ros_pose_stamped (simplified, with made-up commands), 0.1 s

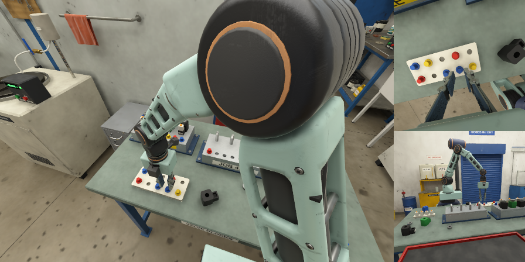R 255 360 68, 0 -1 -100, 0 -100 1, 28. Base. Head 17 44. Camera -1 159 640, 69 21 -69, 29 -96 0
pose: {position: {x: 0.2553, y: 0.3601, z: 0.0678}, orientation: {x: 1.000, y: 0.000, z: -0.001, w: 0.003}}
gripper: {position: 0.0276}
base: {forward: 0.0000, left: 0.0000, turn_left: 0.000}
head: {pan: 0.292, tilt: 0.763}

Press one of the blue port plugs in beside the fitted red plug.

pose: {position: {x: 0.2554, y: 0.3600, z: 0.0685}, orientation: {x: 1.000, y: 0.000, z: -0.002, w: 0.003}}
base: {forward: -0.0001, left: 0.0000, turn_left: 0.000}
